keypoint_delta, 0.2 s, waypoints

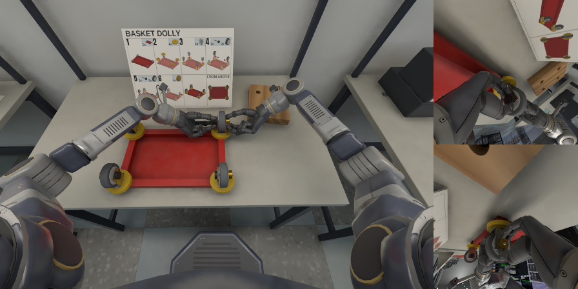R 48 512 431, -100 1 -1, 1 93 -36, 21, tips 13 28 124, 24 63 124, 6 65 125, -10 43 56, -22 42 51. L -13 512 428, 100 0 1, 0 -99 -17, 20, tips 17 -28 124, 24 -64 125, 5 -62 125, -10 -43 56, -22 -41 51. Base. Head 0 57. Camera 598, 0 84 54, 100 0 0

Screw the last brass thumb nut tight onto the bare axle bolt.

R499500500500496501500504497t500499500i500502500m500502500r500499500l500500500 L500500501501493499501506501t499502500i500496500m500496500r500500500l500500500 B500500500 E501497
